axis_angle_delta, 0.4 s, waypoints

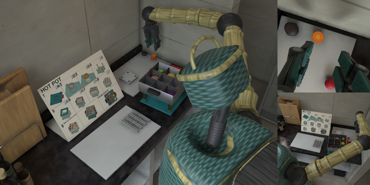R 893 -519 148, 3 -19 -98, -98 -22 2, 47. Base. Camera -230 523 1121, 58 -47 -67, -64 -77 -1

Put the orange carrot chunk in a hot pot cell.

position: 2.6 -2.7 -6.9; rotation: -0.19 -0.87 -0.46 1.2
base: 0.0 0.0 0.0
